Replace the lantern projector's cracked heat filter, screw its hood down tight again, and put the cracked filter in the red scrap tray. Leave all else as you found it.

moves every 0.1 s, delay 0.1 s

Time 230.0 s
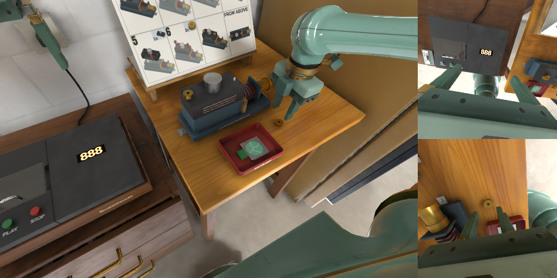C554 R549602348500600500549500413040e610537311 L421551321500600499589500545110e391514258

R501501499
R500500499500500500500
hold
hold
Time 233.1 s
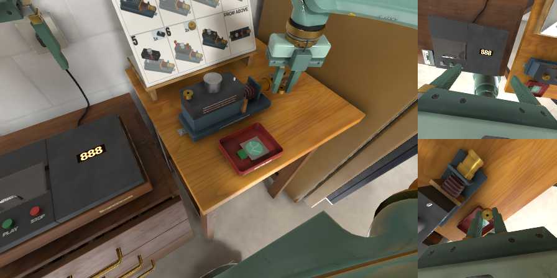C554 R541579351500600500599500516022e605530316 L421551321500600499589500545110e391514258

R474483510500452500500
R467495513500452500500
R462502516501453500500
R462506516501455500500
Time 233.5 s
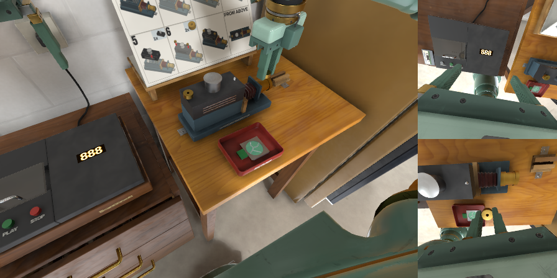C554 R528576357500600499564500577022e592529326 L421551321500600499589501545110e391514258

R464507514501457501500
R471508511501465501500
R481508508501477501500
R490508504501488500500e490504504
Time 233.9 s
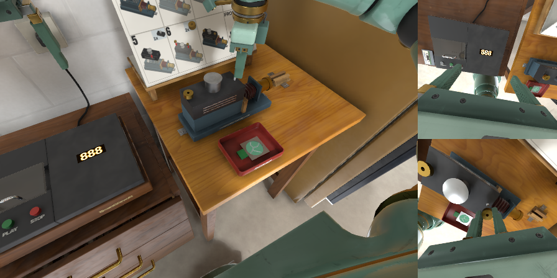C554 R516579362500600500518500598022e580533332 L421551321500600499589500545110e391514258

R496507501501495500500e497502501
R499505500e500502500
R501503500
R501502500
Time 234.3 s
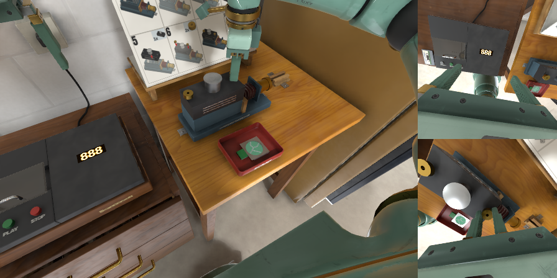C554 R514581363500600500513500599022e579534332 L421552321500600499589500545110e391514259

hold
hold
R501502500499523500500
R501502500499547500500
R501502500500557500500
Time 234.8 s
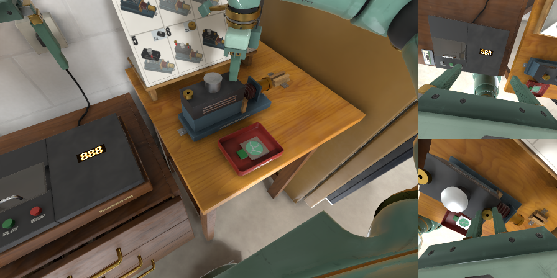C554 R514581363500600500545500589022e579532332 L421552321500600499589500545110e391514258

R501502500500556500500
R501502500499557500500
R501502499499558500500e499487499
R501502499499558500500
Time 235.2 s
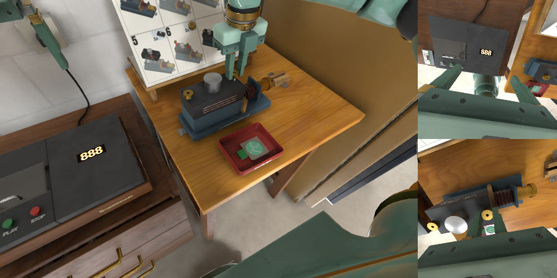C554 R515581363500600500596500527022e579528332 L421552321500600499589500545110e391514258

R501502499500557500500
R500501500500556500500
R499499500500556500500e498485498
R499499500500556500500
